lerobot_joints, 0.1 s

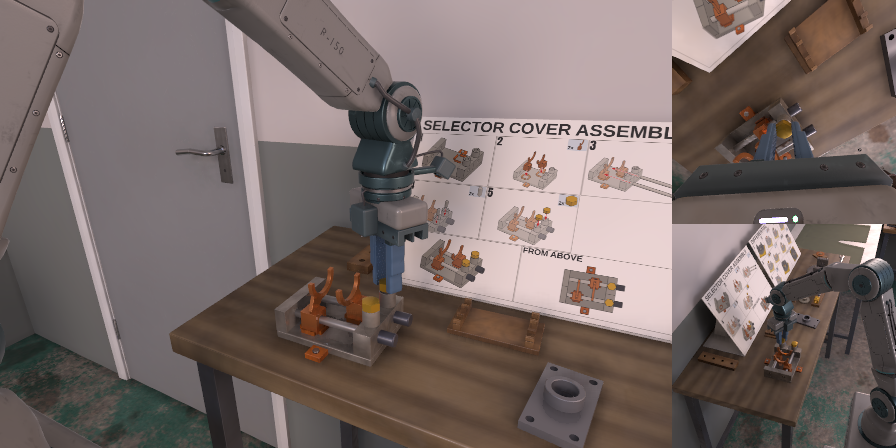R joints 43 24 18 105 -9 52 -168, 484 -231 86, 0 0 -100, -53 -85 0, 21. Torso joints 472. Base. Camera -18 -437 373, 82 46 -35, 47 -88 -5
{"j1.pos": 42.8, "j2.pos": 24.1, "j3.pos": 18.0, "j4.pos": 105.1, "j5.pos": -9.4, "j6.pos": 52.2, "j7.pos": -168.4, "grip.pos": 19, "t1.pos": 471.6, "forward.pos": 0.0, "left.pos": 0.0, "turn_left.pos": 0.0}

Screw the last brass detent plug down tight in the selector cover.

{"j1.pos": 40.6, "j2.pos": 23.8, "j3.pos": 15.2, "j4.pos": 105.1, "j5.pos": -8.0, "j6.pos": 52.1, "j7.pos": -156.9, "grip.pos": 0, "t1.pos": 471.6, "forward.pos": 0.0, "left.pos": 0.0, "turn_left.pos": 0.0}
